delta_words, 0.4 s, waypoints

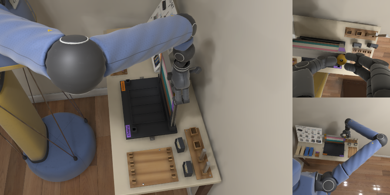R 131 918 669, 0 100 0, 20 0 -98, 19, tips 0 -23 158, 15 19 160, -15 19 160. Base. Camera 2066, 0 81 58, 100 0 0

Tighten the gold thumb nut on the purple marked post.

R left 1 down 3 away 1 cw 1 close 15t500514492i500489494m500490495 B500500500
